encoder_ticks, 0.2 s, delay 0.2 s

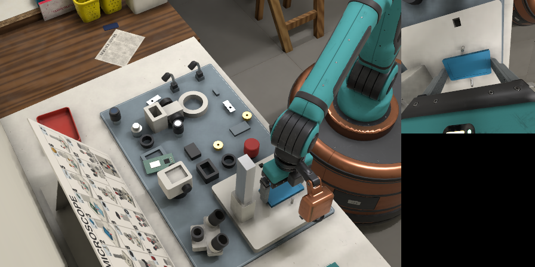R joints -24 8 105 0 67 -65, 656 267 44, 1 0 -100, -100 1 -1, 99. Camera 1164 743 1183, -30 -51 -80, -85 53 -2
1772,2137,3244,2043,2807,1311,99

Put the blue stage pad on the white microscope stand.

1772,2139,3246,2043,2804,1312,89
